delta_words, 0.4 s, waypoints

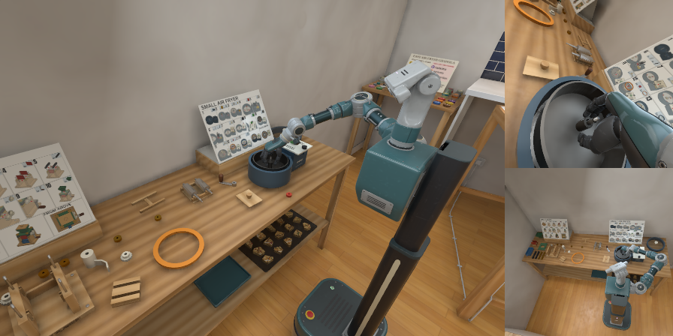R 129 725 1143, -3 100 -1, -100 -3 -9, 31, tips 15 24 125, 24 69 126, 7 70 126, -10 40 65, -22 40 58. Base. Camera 815, 3 55 83, 100 -5 0

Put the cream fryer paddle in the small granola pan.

R right 2 up 104 tipaway 0 close 1t500501500i500500500m500500500r500501500l500500501
